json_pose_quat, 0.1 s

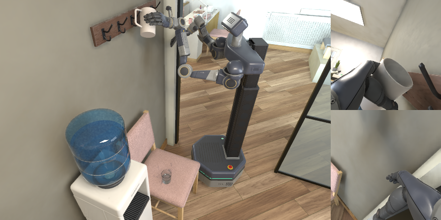R 404 -232 1228, 19 16 -97, 98 -9 17, 96, tips 15 -12 123, 21 106 124, 4 106 125, -13 107 122, -28 104 102. L 609 117 1521, 95 26 -17, 9 -74 -67, 84, tips 14 8 124, 20 -92 126, 4 -90 126, -13 -92 122, -28 -88 109. Camera 472 1392 1873, 2 -79 -62, -100 -2 -2
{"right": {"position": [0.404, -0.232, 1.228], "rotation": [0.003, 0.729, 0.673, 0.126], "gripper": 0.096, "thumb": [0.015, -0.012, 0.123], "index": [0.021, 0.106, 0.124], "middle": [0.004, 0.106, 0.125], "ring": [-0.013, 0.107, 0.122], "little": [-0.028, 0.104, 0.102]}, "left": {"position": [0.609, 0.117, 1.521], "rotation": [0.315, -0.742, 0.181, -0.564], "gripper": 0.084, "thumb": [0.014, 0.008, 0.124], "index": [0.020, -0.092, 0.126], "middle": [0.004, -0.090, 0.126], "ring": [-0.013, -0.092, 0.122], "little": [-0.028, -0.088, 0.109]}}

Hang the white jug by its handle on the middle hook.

{"right": {"rotation": [0.004, 0.729, 0.673, 0.125]}, "left": {"position": [0.616, 0.114, 1.511], "rotation": [0.302, -0.742, 0.177, -0.571], "gripper": 0.069, "thumb": [0.013, -0.025, 0.127], "index": [0.021, -0.078, 0.127], "middle": [0.004, -0.066, 0.121], "ring": [-0.012, -0.089, 0.122], "little": [-0.028, -0.084, 0.110]}}
